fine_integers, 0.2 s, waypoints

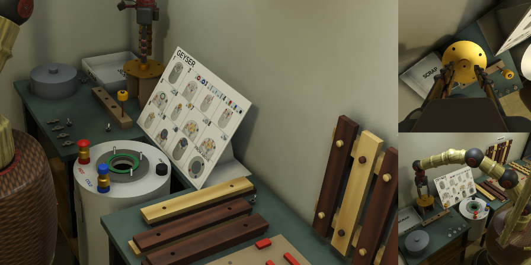R 631 452 196, 0 -1 -100, -42 -91 1, 52. Base. Camera 5 -1181 986, 40 75 -54, 90 -43 7
63114,45158,19557,30590,-6724,-13,5189,0,0,0

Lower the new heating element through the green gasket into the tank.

63114,45158,18557,30625,-6734,22,5189,-76,56,1
